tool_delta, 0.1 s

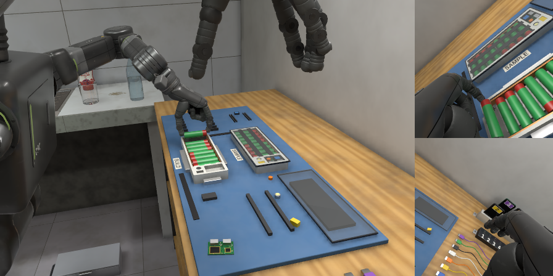R 44 69 343, 0 100 0, 98 0 21, 96, tips 15 -12 123, 21 106 124, 4 106 125, -13 107 122, -28 104 102. L -53 350 837, 0 100 0, -98 0 -20, 41, tips 15 -8 124, 15 -83 125, 6 -45 63, -10 -43 56, -22 -42 51. Base. Camera 407, -2 41 91, 100 5 0

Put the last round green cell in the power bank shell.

R500500500t500500500 L499501500501499498485t500488500i501512499m500500500r500501500l501501500 B500500500
